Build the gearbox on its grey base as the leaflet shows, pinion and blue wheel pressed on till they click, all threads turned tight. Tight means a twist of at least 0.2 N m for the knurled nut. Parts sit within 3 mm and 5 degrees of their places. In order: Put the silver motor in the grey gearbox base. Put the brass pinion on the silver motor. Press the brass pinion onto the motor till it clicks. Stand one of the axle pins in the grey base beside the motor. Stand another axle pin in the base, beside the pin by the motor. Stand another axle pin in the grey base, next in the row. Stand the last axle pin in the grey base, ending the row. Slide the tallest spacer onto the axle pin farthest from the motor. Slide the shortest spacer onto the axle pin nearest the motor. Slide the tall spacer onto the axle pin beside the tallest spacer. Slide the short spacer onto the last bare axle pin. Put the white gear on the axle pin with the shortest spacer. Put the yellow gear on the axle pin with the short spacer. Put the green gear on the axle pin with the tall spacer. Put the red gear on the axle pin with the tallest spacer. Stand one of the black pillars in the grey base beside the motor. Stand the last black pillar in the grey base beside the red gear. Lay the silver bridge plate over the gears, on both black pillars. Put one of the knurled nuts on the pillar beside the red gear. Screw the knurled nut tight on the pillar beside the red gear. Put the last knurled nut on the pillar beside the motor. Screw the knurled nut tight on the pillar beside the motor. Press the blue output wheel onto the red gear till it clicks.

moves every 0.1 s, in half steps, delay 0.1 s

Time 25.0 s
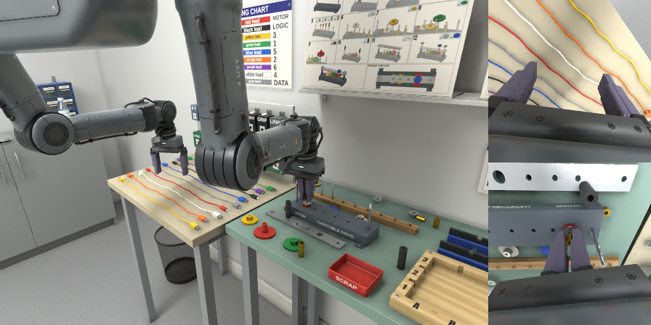C520 R540604453508599510420500560011e491540369 L430597497500600500403500525094e383536420

hold
hold
hold
hold
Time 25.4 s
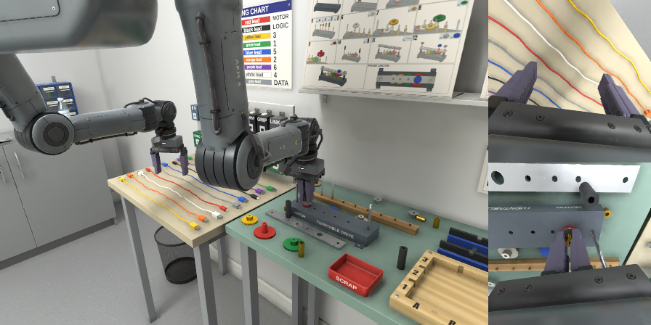C520 R540605453508599510420500560010e492540369 L430597497500600500403500525094e383537420

hold
R500502500
R500506500
R500508500
R500506500500500500510
hold
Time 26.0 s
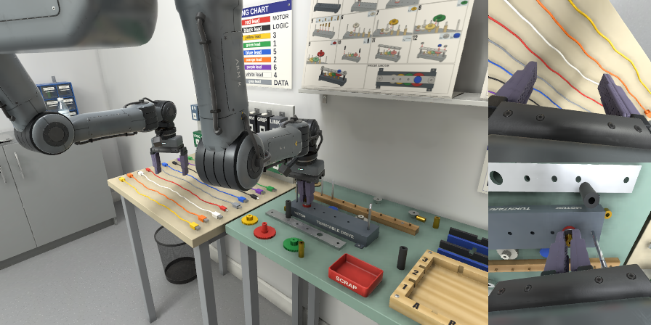C520 R540606453508599510420500560010e492540369 L430597497500600500403500525094e383536420

hold
hold
hold
hold
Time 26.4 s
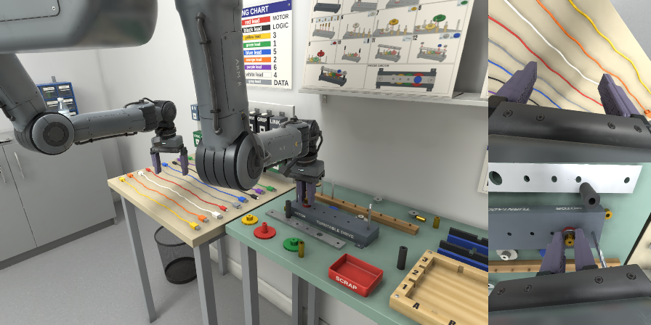C520 R540607453508599510420500560020e492540369 L430597497500600500403500525094e383536420

R500498500
R500486500
R500474500499500502500
R502482501490500509500
R501496503481500514500
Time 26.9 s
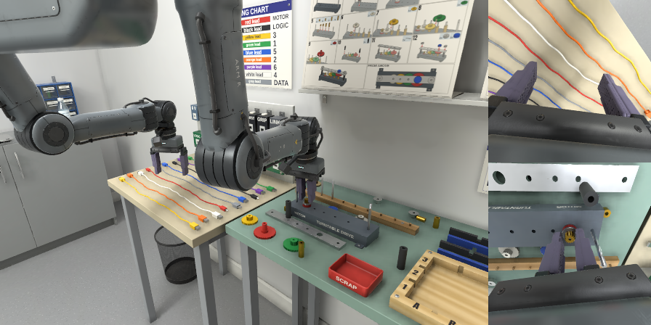C520 R540604453507599510420500560020e491540369 L430597497500600500403500525094e383536420

R500500504485500511500
hold
hold
R499502497500500500480
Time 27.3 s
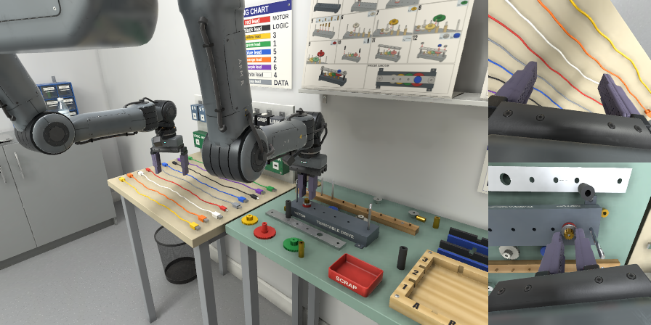C520 R540603453500600500420500560020e493540376 L430597497500600500403500525094e383536420

hold
hold
hold
hold
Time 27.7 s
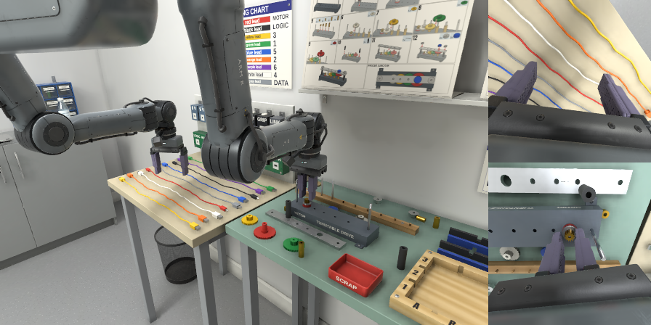C520 R540603453500600500420500560018e493540376 L430597497500600500403500525094e383536420

hold
hold
R500504500
R500508500
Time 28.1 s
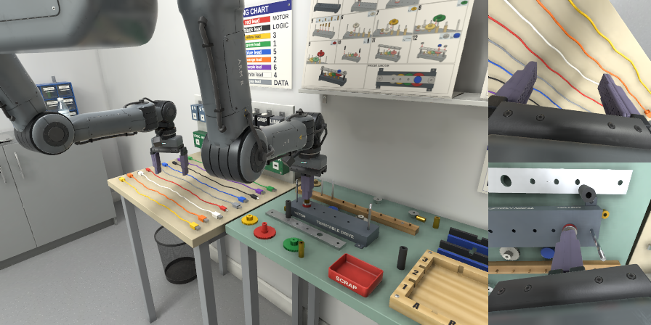C520 R540603453500600500420500560000e493540376 L430597497500600500403500525094e383536420

R500508500
R500506500
hold
hold
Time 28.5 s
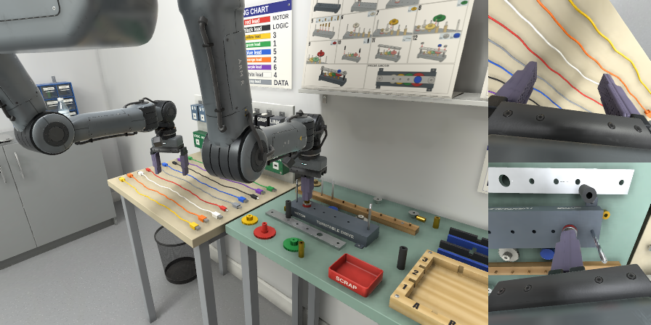C520 R540604453500600500420500560000e493540376 L431597497500600500403500525094e383536420

R497510497
R496516494
R495520491
R495524491
hold
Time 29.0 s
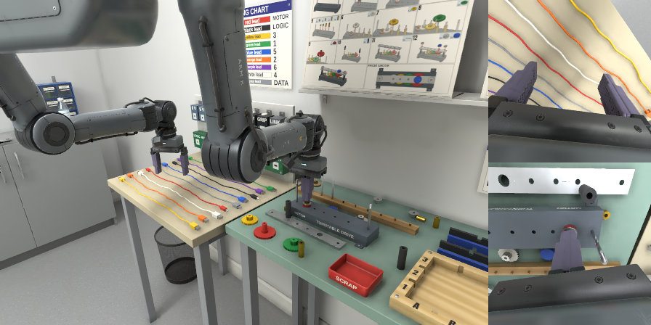C520 R540605453500600501420500560000e493540375 L431597497500600500403500525094e383536420

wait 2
R496514494
R497506497
R499498497
R500486500
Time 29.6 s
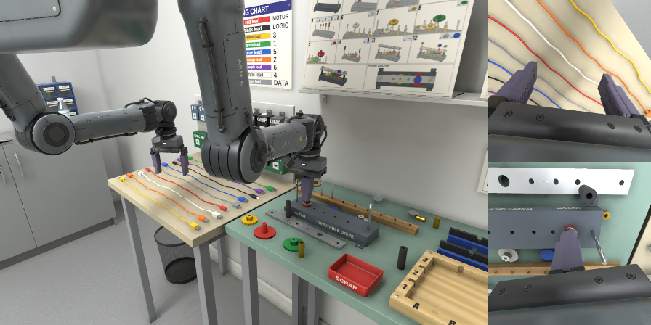C520 R540605453500600500420500560000e493540376 L431597497500600500403500525094e383537420

R501464503
R505450509500498500524
R528458533500490500500
R552472564500482500500
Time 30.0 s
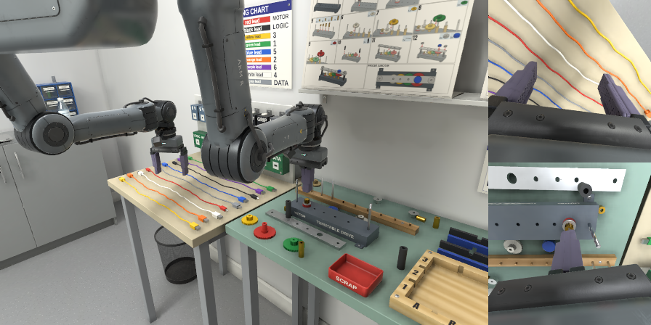C520 R541597454500600500419500558000e493540376 L430597497500600500403500525094e383537420

R563488579500478500500
R561502574500478500500
R535506542
R510504513500496500500
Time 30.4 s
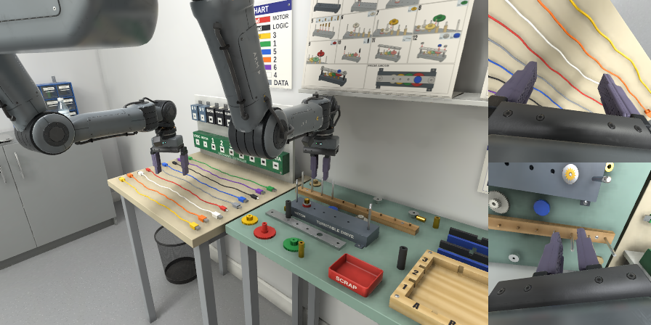C520 R554595470499600500411500545024e506534394 L431597497500600500403500525094e383537420

hold
hold
hold
hold
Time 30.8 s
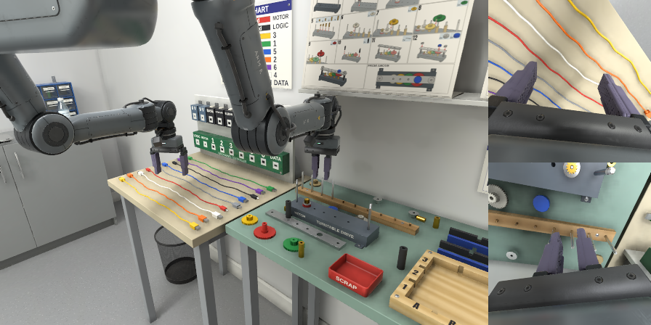C520 R554595470500600500411500545024e506534394 L430597497500600500403500525094e383536420

hold
R506516513
R510532523501500498500
R510536519
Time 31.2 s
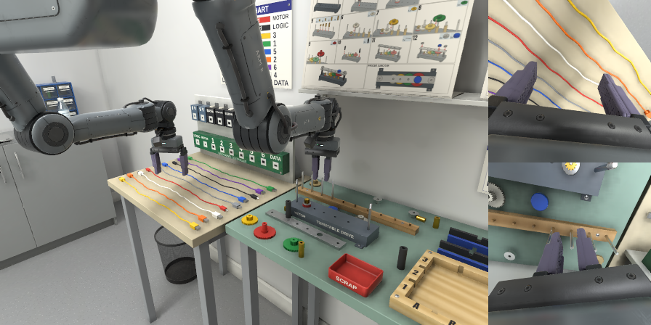C520 R555598472500600500411500545024e507534395 L430597497500600500403500525094e383536420

R502536505
R500536500
R500536500
R500524500
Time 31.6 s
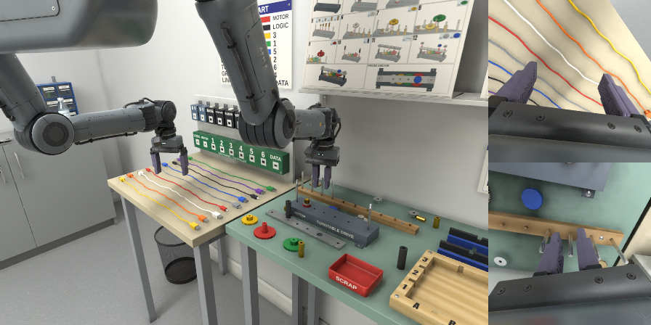C520 R556606473500600500411500545024e509532398 L430597497500600500403500525094e383536420

R500510500
R500504500
hold
hold
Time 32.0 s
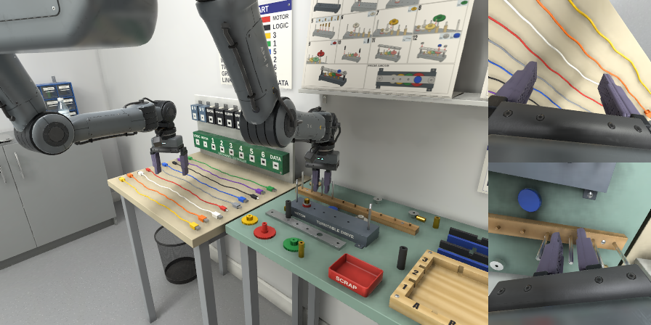C520 R556609473500600500411500545024e510532398 L430597497500600500403500525094e383536420

R500500500500500500476
hold
hold
hold
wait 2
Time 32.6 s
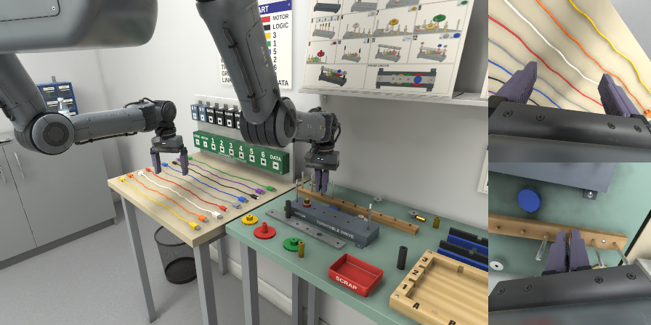C520 R556609473500600500411500545009e510532398 L430597497500600500403500525094e383536420

R500494500
R500474500
R498454495500498500500
R486456464499486502500
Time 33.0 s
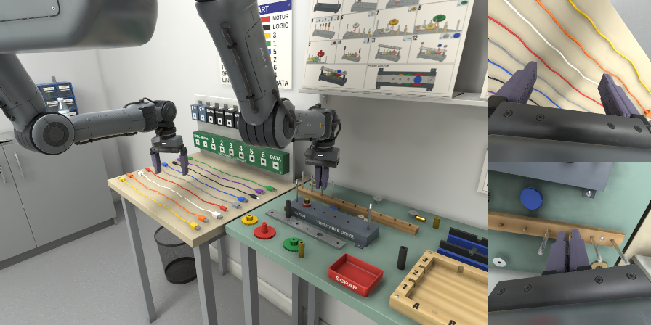C520 R556604473500600500411500545009e509532398 L430597497500600500403500525094e383536420

R474470431499476502500
R466482413500470500500
R466490413500470500500
R468498414498470499500
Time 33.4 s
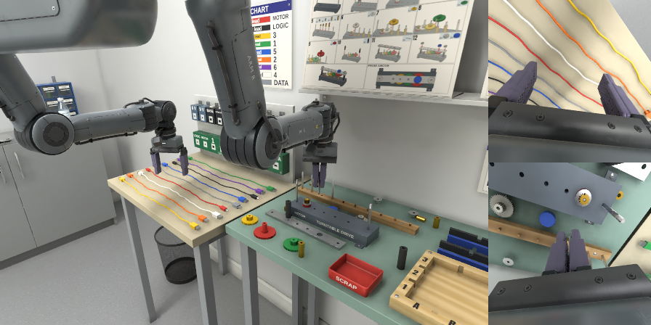C520 R550598459500600501404500528009e501538386 L430597497500600500403500525094e383536420

R472504420497472501500
R481506450499482502500
hold
hold
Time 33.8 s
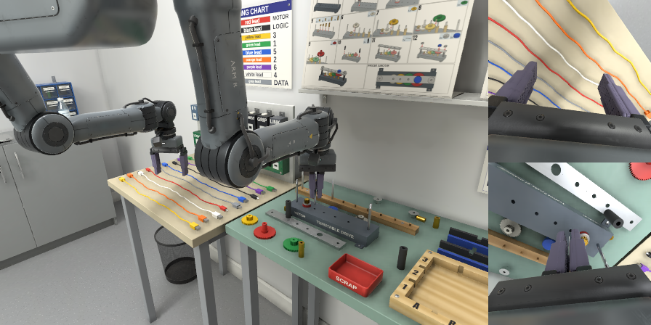C520 R545599445500600501401500512009e491540373 L430597496500600500403500525094e383536420

hold
R501510498
R501520498
R500518500
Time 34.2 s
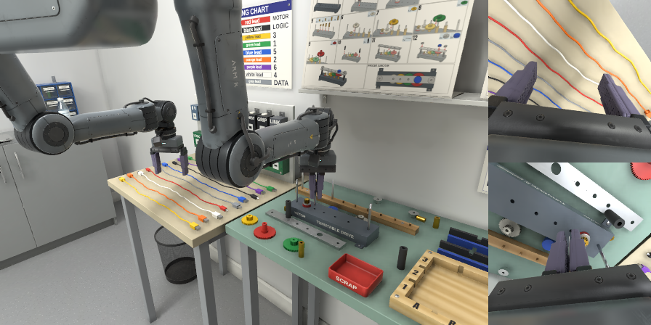C520 R545601445500600500401500512009e492540373 L430597497500600500403500525094e383536420

R499510502
R500508500
R500510500
hold
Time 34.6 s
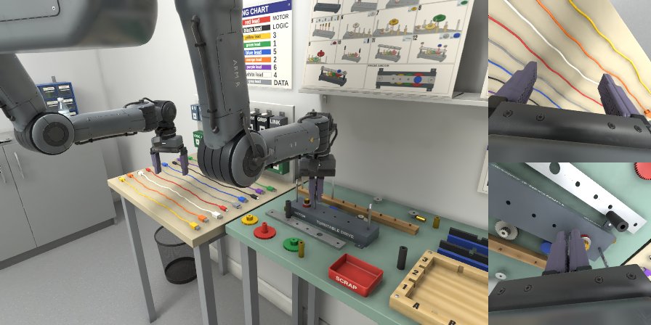C520 R545603446500600500401500512009e492540373 L430597497500600500403500525094e383536420

hold
hold
R500512500
R500520500500500500510
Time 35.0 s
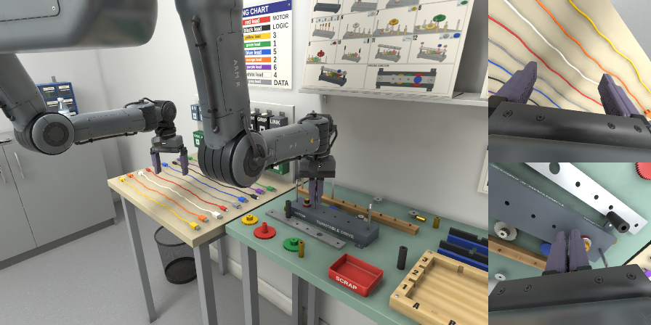C520 R545604446500600500401500512009e493540373 L430597497500600500403500525094e383536420

R501514498500500500506
hold
hold
R500500500
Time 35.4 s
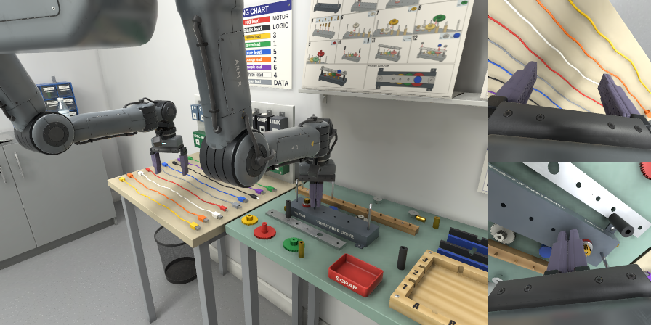C520 R545606445500600500401500512014e493540373 L430597497500600500403500525094e383536420

hold
R499492502
R499454502
R504418506500502500509
